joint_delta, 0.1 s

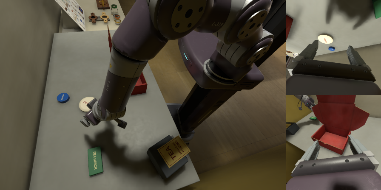R joints 46 37 44 132 -77 -70 141, 306 -147 193, 65 65 -40, 72 -69 6, 94. L joints 22 53 12 97 -88 -29 33, 533 263 111, 45 -35 -83, 60 80 -1, 94. Torso joints 770. Base. Camera 382 521 615, -9 -57 -81, -100 3 9

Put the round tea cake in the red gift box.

R501500500500499500500500 L444562486436494504519500 B500500500
